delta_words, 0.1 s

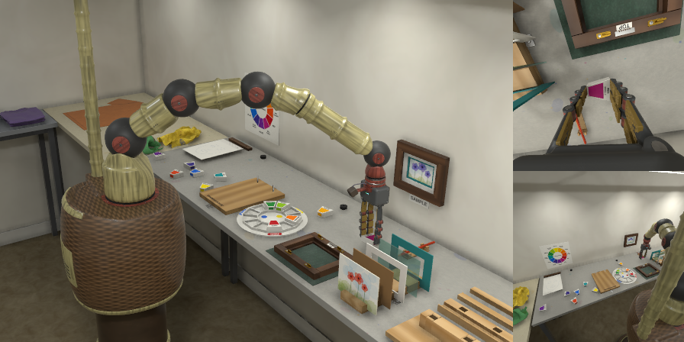R 371 958 1769, 1 100 0, -41 1 91, 47. Base. Camera 1846, 0 38 92, 100 0 0

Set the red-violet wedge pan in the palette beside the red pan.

R left 32 up 30 away 15 ccw 13 tipleft 1 close 6 B500500500
